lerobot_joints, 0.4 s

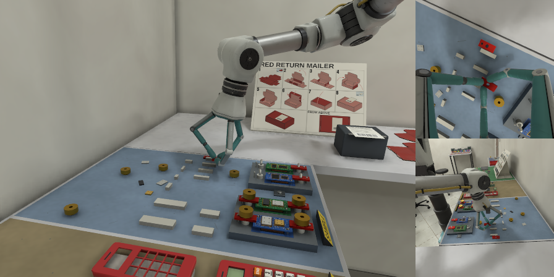R joints 20 69 -41 107 -123 70 38, 439 -355 5, 21 -2 -98, -97 9 -21, 12, tips 0 -9 164, 13 4 167, -13 5 167. Torso joints 493. Base. Camera 308 315 298, 21 -93 -30, -97 -22 2
{"j1.pos": 20.5, "j2.pos": 68.5, "j3.pos": -40.6, "j4.pos": 107.2, "j5.pos": -122.9, "j6.pos": 69.6, "j7.pos": 38.1, "grip.pos": 7, "thumb_x.pos": 0.0, "thumb_y.pos": -9.1, "thumb_z.pos": 164.3, "index_x.pos": 13.3, "index_y.pos": 4.0, "index_z.pos": 166.7, "middle_x.pos": -13.2, "middle_y.pos": 4.7, "middle_z.pos": 166.8, "t1.pos": 492.9, "forward.pos": 0.0, "left.pos": 0.0, "turn_left.pos": 0.0}

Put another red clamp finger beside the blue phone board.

{"j1.pos": 19.3, "j2.pos": 71.0, "j3.pos": -40.3, "j4.pos": 112.5, "j5.pos": -122.8, "j6.pos": 70.2, "j7.pos": 41.3, "grip.pos": 0, "thumb_x.pos": 0.0, "thumb_y.pos": -8.8, "thumb_z.pos": 164.0, "index_x.pos": 5.3, "index_y.pos": 3.0, "index_z.pos": 162.8, "middle_x.pos": -4.5, "middle_y.pos": 3.6, "middle_z.pos": 163.1, "t1.pos": 492.9, "forward.pos": 0.0, "left.pos": 0.0, "turn_left.pos": 0.0}
